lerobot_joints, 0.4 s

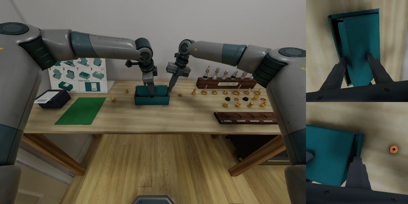R joints 104 27 -100 76 -67 79 46, 705 -110 78, 0 25 -97, 2 -97 -25, 0. L joints 112 20 -104 98 91 -69 -11, 674 4 107, 37 -14 -92, 93 2 37, 55. Torso joints 577. Base. Head 0 40. Camera 138 0 452, 76 0 -65, 0 -100 0
{"right_j1.pos": 104.5, "right_j2.pos": 26.9, "right_j3.pos": -100.4, "right_j4.pos": 76.4, "right_j5.pos": -66.7, "right_j6.pos": 78.6, "right_j7.pos": 46.2, "right_grip.pos": 0, "left_j1.pos": 112.4, "left_j2.pos": 19.6, "left_j3.pos": -103.6, "left_j4.pos": 97.7, "left_j5.pos": 90.5, "left_j6.pos": -69.0, "left_j7.pos": -11.5, "left_grip.pos": 43, "t1.pos": 576.8, "forward.pos": 0.0, "left.pos": 0.0, "turn_left.pos": 0.0, "pan.pos": -0.1, "tilt.pos": 40.2}

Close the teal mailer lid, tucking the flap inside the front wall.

{"right_j1.pos": 104.0, "right_j2.pos": 26.7, "right_j3.pos": -101.0, "right_j4.pos": 76.6, "right_j5.pos": -67.4, "right_j6.pos": 78.2, "right_j7.pos": 46.6, "right_grip.pos": 0, "left_j1.pos": 112.5, "left_j2.pos": 19.9, "left_j3.pos": -104.4, "left_j4.pos": 100.0, "left_j5.pos": 87.6, "left_j6.pos": -67.8, "left_j7.pos": -9.0, "left_grip.pos": 36, "t1.pos": 576.0, "forward.pos": -0.1, "left.pos": 0.0, "turn_left.pos": 0.0, "pan.pos": -0.1, "tilt.pos": 40.1}
